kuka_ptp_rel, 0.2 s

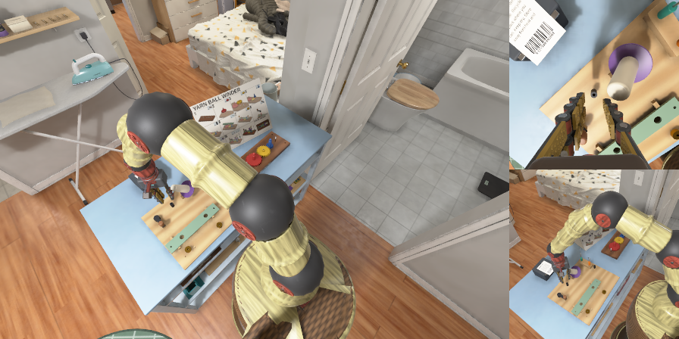R joints -12 27 32 85 0 37 48, 613 127 105, -1 -1 -100, -58 -81 1, 31. Torso joints 347. Base. Camera 31 145 966, 41 -39 -83, -68 -73 0

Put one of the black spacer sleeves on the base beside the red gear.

PTP_REL {A1 0.04, A2 2.07, A3 0.93, A4 -0.84, A5 0.39, A6 -2.37, A7 -0.35}
GRIP(29.5)
